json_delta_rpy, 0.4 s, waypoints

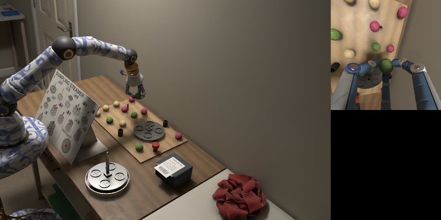R 698 -59 1020, 28 4 -96, 91 -34 25, 30, tips 0 -23 146, 21 12 146, -20 11 146. Base. Camera -181 -1222 1861, 58 62 -53, 77 -64 9

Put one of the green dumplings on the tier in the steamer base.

{"arm": {"position": {"x": -82.7, "y": -119.1, "z": 25.5}, "rotation": {"roll": 0.0, "pitch": 0.4, "yaw": 0.0}, "grip": 0.11, "thumb": {"thumb_x": 0.0, "thumb_y": 4.7, "thumb_z": -1.7}, "index": {"index_x": -6.0, "index_y": -2.8, "index_z": -2.9}, "middle": {"middle_x": 7.0, "middle_y": -4.2, "middle_z": -3.0}}}
